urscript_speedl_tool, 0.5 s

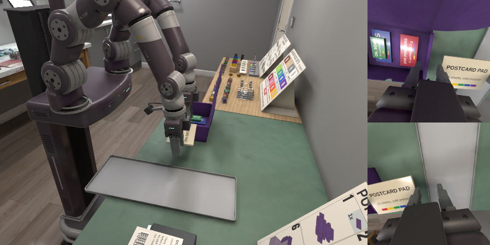R 3 465 622, 11 99 1, -18 3 -98, 43. L 39 466 822, 10 99 -7, -18 -5 -98, 43. Base. Camera 574, 2 51 86, 100 -5 0

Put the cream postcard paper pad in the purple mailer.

speedl(in_tool([-0.001, -0.207, 0.010, 0.00, 0.01, -0.03]), a=5) # right
rq_move(131) # right
speedl(in_tool([-0.007, -0.204, -0.011, -0.01, 0.00, -0.02]), a=5) # left
rq_move(132) # left
set_base([0.000, 0.000, 0.000])
